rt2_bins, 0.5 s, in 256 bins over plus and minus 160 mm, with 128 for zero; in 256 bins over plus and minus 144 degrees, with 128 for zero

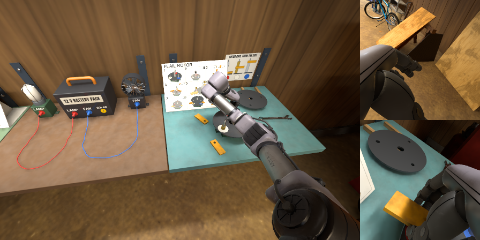R 334 -809 108, 7 -9 -99, -72 -69 1, 30, tips 15 25 124, 23 71 125, 5 70 125, -13 69 122, -32 66 110. L 538 459 343, 71 41 -57, 50 -87 0, 96, tips 15 12 123, 26 -105 124, 5 -106 125, -16 -106 122, -40 -102 103. Base. Head -58 45. Camera 203 -69 675, 37 -60 -71, -85 -53 0

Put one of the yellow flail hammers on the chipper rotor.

0 128 128 119 128 128 128 213 128 128 128 128 128 128 128 128 128 128 128 128 128 128 128 128 128 128 128 128 128 0 128 128 128 128 128 128 128 128 128 128 128 128 128 128 128 128 128 128 128 128
